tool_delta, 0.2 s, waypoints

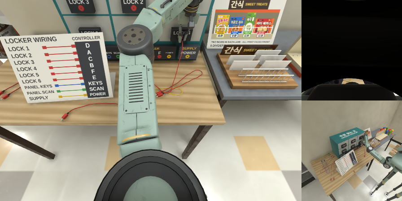R 163 380 692, -1 97 24, 100 0 3, 12. Base. Head 0 53. Camera 566, 0 80 60, 100 0 0

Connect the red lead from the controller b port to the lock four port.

R501500499500500500512 B500500500
